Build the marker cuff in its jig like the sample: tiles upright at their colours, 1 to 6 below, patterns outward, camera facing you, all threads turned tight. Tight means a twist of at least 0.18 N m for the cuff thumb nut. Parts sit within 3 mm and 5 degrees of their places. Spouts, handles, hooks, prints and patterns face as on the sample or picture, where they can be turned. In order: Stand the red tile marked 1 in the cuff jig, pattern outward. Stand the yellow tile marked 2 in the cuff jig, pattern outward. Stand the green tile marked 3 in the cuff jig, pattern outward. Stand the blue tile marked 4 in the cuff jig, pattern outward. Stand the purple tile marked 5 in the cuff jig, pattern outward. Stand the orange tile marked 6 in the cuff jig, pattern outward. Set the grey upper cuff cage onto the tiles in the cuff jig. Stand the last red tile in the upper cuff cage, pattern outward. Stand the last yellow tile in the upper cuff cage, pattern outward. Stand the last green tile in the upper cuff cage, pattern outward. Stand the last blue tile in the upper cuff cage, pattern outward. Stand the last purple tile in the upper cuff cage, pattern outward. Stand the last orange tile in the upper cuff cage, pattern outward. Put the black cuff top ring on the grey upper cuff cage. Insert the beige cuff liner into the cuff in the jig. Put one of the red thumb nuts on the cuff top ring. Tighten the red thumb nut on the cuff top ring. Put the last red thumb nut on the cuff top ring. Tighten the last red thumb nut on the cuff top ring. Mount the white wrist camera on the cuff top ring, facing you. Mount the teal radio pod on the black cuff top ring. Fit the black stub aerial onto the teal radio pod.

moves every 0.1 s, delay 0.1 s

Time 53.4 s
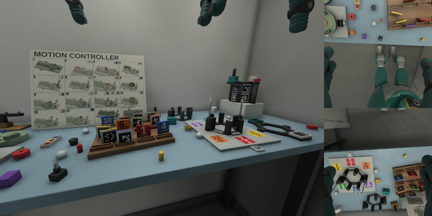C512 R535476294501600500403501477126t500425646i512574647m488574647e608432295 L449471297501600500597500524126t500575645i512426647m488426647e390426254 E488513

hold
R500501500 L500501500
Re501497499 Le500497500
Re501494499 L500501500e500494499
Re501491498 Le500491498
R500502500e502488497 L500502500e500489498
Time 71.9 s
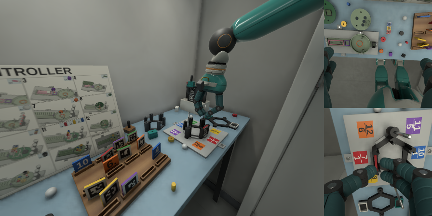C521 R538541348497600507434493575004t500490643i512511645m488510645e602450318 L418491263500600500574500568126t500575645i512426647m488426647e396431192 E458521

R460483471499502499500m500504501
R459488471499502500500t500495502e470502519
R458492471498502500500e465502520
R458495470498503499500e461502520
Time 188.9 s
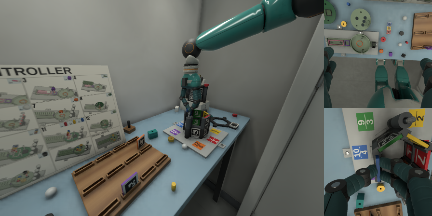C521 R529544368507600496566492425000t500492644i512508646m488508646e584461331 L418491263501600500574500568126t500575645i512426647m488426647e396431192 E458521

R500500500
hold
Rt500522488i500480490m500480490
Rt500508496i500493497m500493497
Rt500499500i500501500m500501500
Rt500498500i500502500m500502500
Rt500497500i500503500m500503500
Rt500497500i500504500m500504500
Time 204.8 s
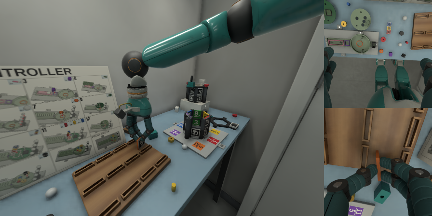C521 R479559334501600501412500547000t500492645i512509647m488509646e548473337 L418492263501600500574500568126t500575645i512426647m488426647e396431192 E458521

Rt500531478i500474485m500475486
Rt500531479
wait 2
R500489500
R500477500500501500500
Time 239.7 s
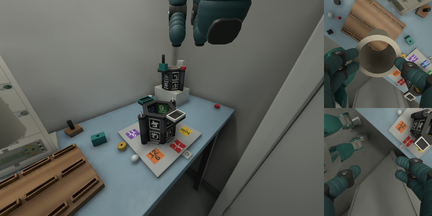C530 R508499276501600500505500600053t500465645i512535647m488534646e576447304 L443502282500600500512500599054t500534645i512463646m488463647e383447238 E486530

L542499532500503500500
L542499532501503499500
L543499532501503499500
L543498532501503500500
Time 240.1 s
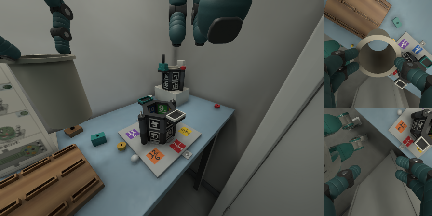C530 R508499276501600500505500600053t500465645i512535647m488534646e576447304 L462502297500600499517501599054t500534645i512463646m488463647e399448258 E486530

L543498532501503500500
L542499532500503499500
L542499532500503499500
L542500531501503500500
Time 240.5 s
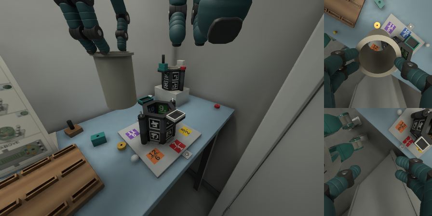C530 R508499276501600500505500600053t500465645i512535647m488534646e576447304 L481501311501600499521501598054t500534645i512463646m488463647e419449270 E486530

L538509528501503500500
L531518523
L517522514501501499500
L505520505
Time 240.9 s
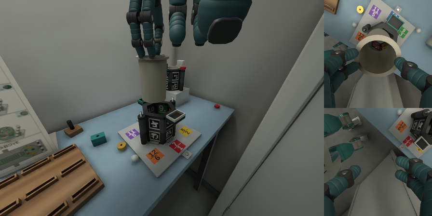C530 R508499276501600500505500600053t500465645i512535647m488534646e576447304 L497505324500600499525501597054t500534645i512463646m488463647e440452277 E486530

L499512501
L499504500
hold
hold
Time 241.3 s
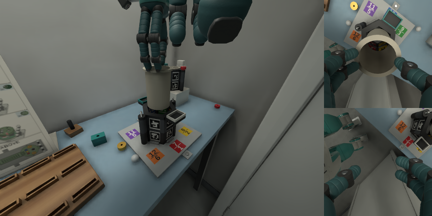C530 R508499276501600500505500600053t500465645i512535647m488534646e577447304 L499511325501600500526500597054t500534645i512463646m488463647e441455277 E486530

L500501500
L500503500500501500500
L500505500499501500500
L501506500
L501506500
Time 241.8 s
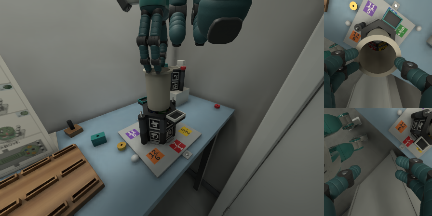C530 R508499276501600500505500600053t500465645i512535647m488534646e577447304 L499512325501600499526501596054t500534645i512463646m488463647e441456277 E486530

L500506500
L500505500
L500505500
L500505500
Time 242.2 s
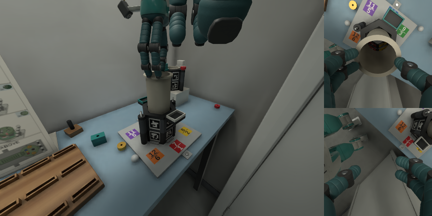C530 R508499276501600500505500600053t500465645i512535647m488534646e577447304 L499515325501600499526501596054t500534645i512463646m488463647e442457278 E486530

L500505500
L500505500
L500506500
L500506500
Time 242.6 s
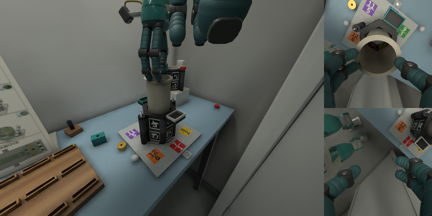C530 R508499276501600500505500600053t500465645i512535647m488534646e577447304 L499517325501600499526501596054t500534645i512463646m488463647e441458278 E486530

L500505500
L500505500
L500505500
L500506500
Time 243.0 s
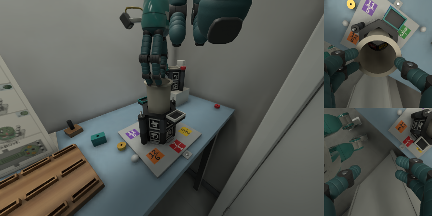C530 R508499276501600500505500600053t500465645i512535647m488534646e577447304 L499520325501600499526501596054t500534645i512463646m488463647e441460278 E486530

L500506500
L500505500
L500505500
L500506500
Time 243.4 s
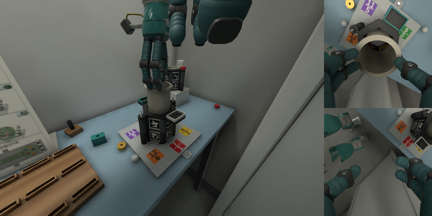C530 R508499276501600500505500600053t500465645i512535647m488534646e576447304 L499522325501600499526501596054t500534645i512463646m488463647e441461278 E486530

L500506500
L500505500
L500505500
L501505500
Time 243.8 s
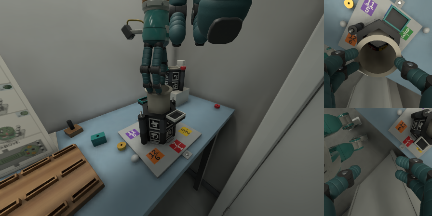C530 R508499276501600500505500600053t500465645i512535647m488534646e576447304 L499525325501600499526501596054t500534645i512463646m488463647e441463278 E486530

L501505500
L500505500
L500506500
L500506500
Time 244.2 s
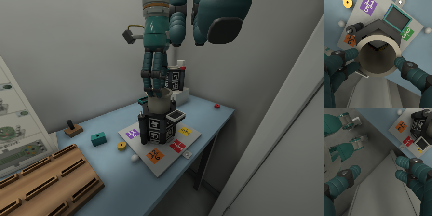C530 R508499276501600500505500600053t500465645i512535647m488534646e577447304 L499527325501600499526501596054t500534645i512463646m488463647e441464278 E486530

L500505500
L500505500
L500506500
L500506500
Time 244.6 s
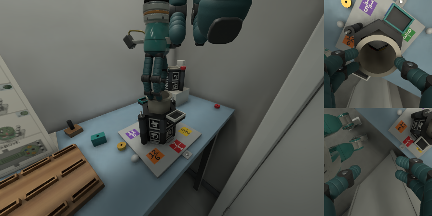C530 R508499276501600500505500600053t500465645i512535647m488534646e576447304 L499530325501600499526501596054t500534645i512463646m488463647e442465278 E486530

L500505500
L499505500
L499505500
L500505500
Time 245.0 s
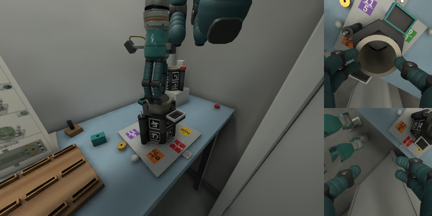C530 R508499276501600500505500600053t500465645i512535647m488534646e576447304 L499532325501600499526501596054t500534645i512463646m488463647e442467278 E486530

L500505500
L500506500
L500506500
L500505500
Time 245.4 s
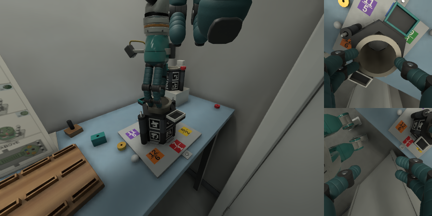C530 R508499276501600500505500600053t500465645i512535647m488534646e577447304 L499535325501600499526501596054t500534645i512463646m488463647e442468278 E486530

L500505500
L500504500
hold
hold
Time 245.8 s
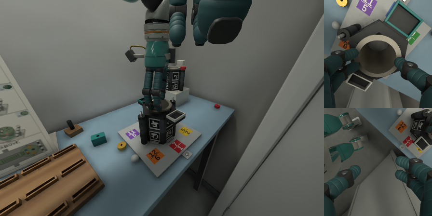C530 R508499276501600500505500600053t500465645i512535647m488534646e576447304 L499537325501600499526501596054t500534645i512463646m488463647e442469278 E486530

hold
L500502499
L500504499500501500500
L500505500
L501505500
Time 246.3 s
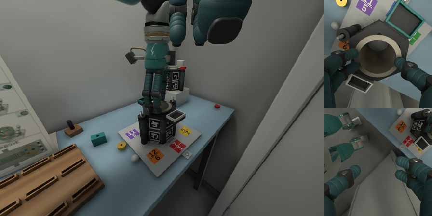C530 R508499276501600500505500600053t500465645i512535647m488534646e577447304 L499538325501600499527501596054t500534645i512463646m488463647e442470278 E486530

L500505500
L500500500
hold
hold
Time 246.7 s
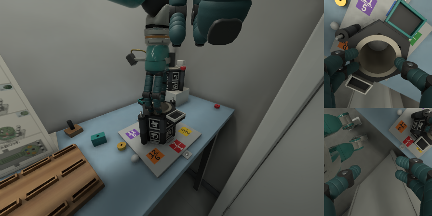C530 R508499276501600500505500600053t500465645i512535647m488534646e577447304 L499539325501600498527501596054t500534645i512463646m488463647e442470278 E486530

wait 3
Lt500484496
Lt500488497i500509499m500512498
Lt500497499i500503499m500505499
Lt500505500i500499500m500499500
Lt500507500i500498500m500498500
Lt500507500m500497500
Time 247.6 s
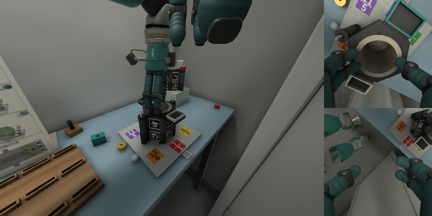C530 R508499276501600500505500600053t500465645i512535647m488534646e576447304 L499539325501600499527501596055t500536645i512463646m488463647e442470278 E486530

Lt500506500
Lt500503500
Lt500500501
L500496500
L500491500t500498500
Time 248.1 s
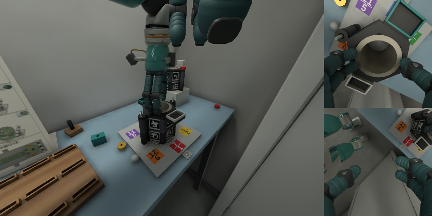C530 R508499276501600500505500600053t500465645i512535647m488534646e576447304 L499539325501600499527501596064t500542645i512461646m488461646e442470278 E486530

L500488500
L500489500
L500493500
hold
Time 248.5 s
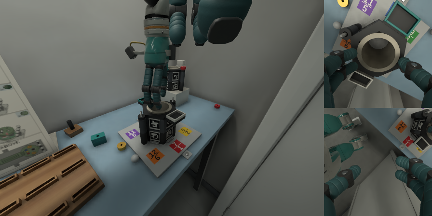C530 R508499276501600500505500600053t500465645i512535647m488534646e576447304 L499535325501600499527501596062t500540645i512461646m488461646e442468278 E486530

hold
L500492500
L500483500
L500472500
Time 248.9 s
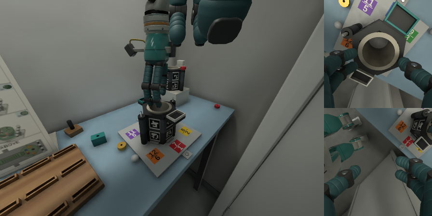C530 R508499276501600500505500600053t500465645i512535647m488534646e576447304 L499533325501600499527501596062t500540645i512461646m488461646e441467278 E486530

L500465500
L500462500
L499464500
L499471500
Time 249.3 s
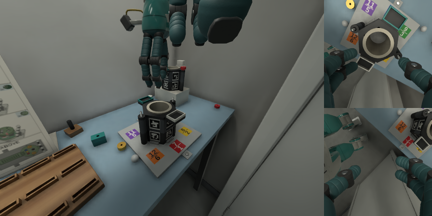C530 R508499276501600500505500600053t500465645i512535647m488534646e577447304 L499518325501600499527501596062t500540645i512461646m488461646e441459278 E486530

L500480500
L500491500
hold
L500500500
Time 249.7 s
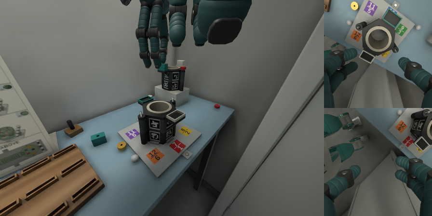C530 R508499276501600500505500600053t500465645i512535647m488534646e577447304 L499509325501600499527501596062t500540645i512461646m488461646e442454277 E486530

hold
hold
B500502506
B500506517
B499510530
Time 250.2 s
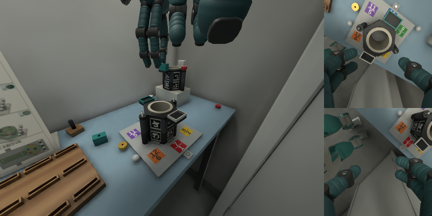C530 R508499276501600500504500600053t500465645i512535647m488534646e576447304 L498509325501600499527501596062t500540645i512461646m488461646e442454277 E486530

B499514541
B498518551
B498520560
B498522567
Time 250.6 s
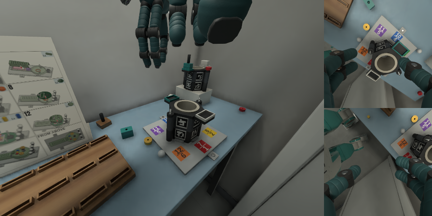C530 R505500275501600500502500600053t500465645i512535647m488534646e576448303 L494510323501600499525501597062t500540645i512461646m488461646e441455276 E486530

B498524571
B497525574
B497525575
B497525574
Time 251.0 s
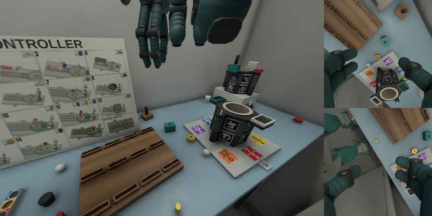C530 R498496273501600500503500600053t500465645i512535647m488534646e570444301 L487506322501600499526501597062t500540645i512461646m488461646e434452275 E486530

B497524570
B497522565
B498519558
B499516549
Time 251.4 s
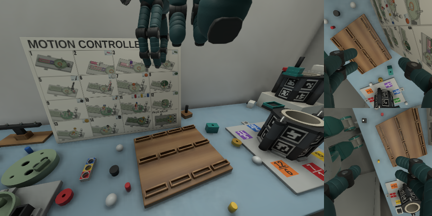C531 R503498278502600500502500600053t500465645i512535647m488534646e574447306 L493509326501600499525501597062t500540645i512461646m488461646e439454280 E486530

B499513539
B499509528
B500505516
hold
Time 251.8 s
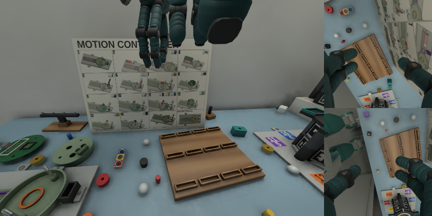C530 R505496273502600500505500600053t500465645i512535647m488534646e574444300 L495506321502600499527501596062t500540645i512461646m488461646e439451274 E486530

hold
hold
hold
hold
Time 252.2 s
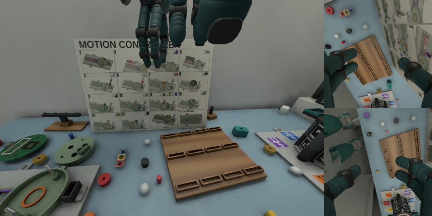C530 R506496273501600500505500600053t500465645i512535647m488534646e574444300 L496506322501600499528501596062t500540645i512461646m488461646e439451274 E486530

E494498
E473492
E442482
E413473
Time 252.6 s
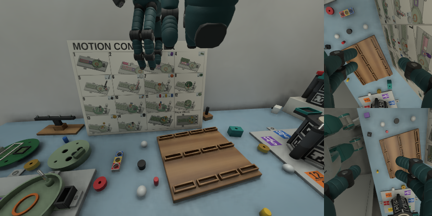C529 R504496273501600500502500600053t500465645i512535647m488534646e571444303 L493506322501600499525501597062t500540645i512461646m488461646e437451272 E482529

E399468
E405470
E432479
hold
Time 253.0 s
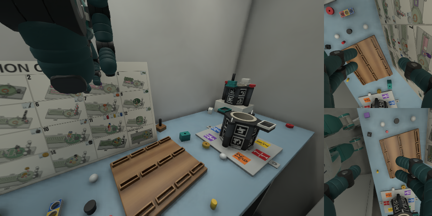C522 R488500272501600500464500593053t500465645i512535647m488534646e539448325 L460511313502600499487501599062t500540645i512461646m488461646e426456247 E459522

hold
hold
hold
hold
hold
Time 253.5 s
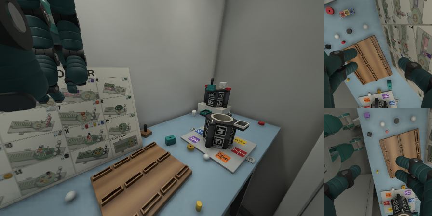C520 R482502271501600501451500587053t500465645i512535647m488534646e525451331 L448513307502600499472501596062t500540645i512461646m488461646e425458236 E454520

Ri500499499m500499500 L500499500
Rt500505500i500495499m500495500 L499491499
Ri500495500 L497482497
Ri500496500m500495500 L490475490
R499499500500499500500t500504500i500496500m500495500 L482472481
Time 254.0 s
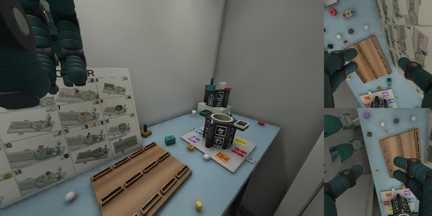C520 R482502271501600501451500587045t500469645i512531646m488531647e525451331 L447507306502600500472501596062t500540645i512461646m488461646e425456236 E454520

R493493498500495500500i500498500m500497500 L475475474
R484488494500490500500t500514497i500489498m500489498 L470482469
R470489490500480500500t500504499i500497499m500497499 L467490467
R458493487500472500500t500513496i500489497m500489497 L465495466
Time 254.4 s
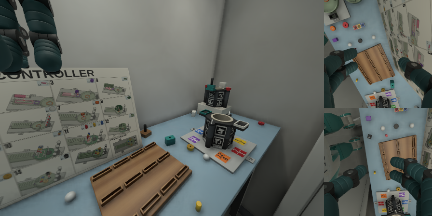C520 R476498268501600501441500581029t500477644i512524646m488523646e521449328 L434497293502600500473500596062t500540645i512461646m488461646e414450224 E454520

R452499485500468500500t500494502i500503501m500504501 L465498465500499501500
R451508485500467500500 L466500465
R459523487500472500500i500506502 L467501466
R468537490499478501500 L467503466
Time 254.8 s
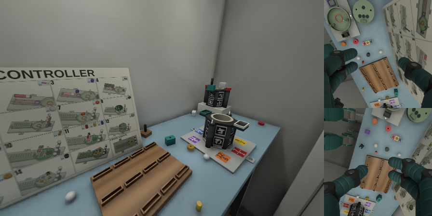C520 R457501263502600501410501544033t500474645i512524646m488524646e505453319 L421497278501600500471500596062t500540645i512461646m488461646e405450209 E454520

R476547493499483501500t500499500 L469505468
R483551495500488501500 L472507472
R489552497500492501500 L479509480
R492552498500495501500e496527497 L488509488
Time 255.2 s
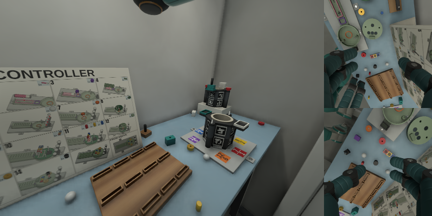C520 R447522260502600501402502522036t500473645i512526646m488526646e497466314 L408500264501600500471500596062t500540645i512461646m488461646e398452193 E454520

R494553498500497501500e497526496 L495507495
R495552499500497500500e498528496
R497551499499498500500e499529496 L500500500
R499548500
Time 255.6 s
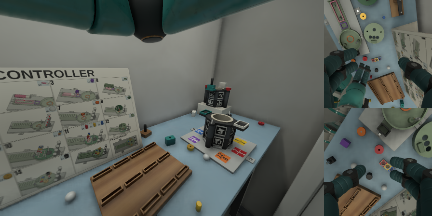C520 R445546259502600501401502517036t500473645i512526646m488526646e495478312 L406502262501600500471500596062t500540645i512461646m488461646e397454189 E454520

R499537500
R500525500
R500513500
hold
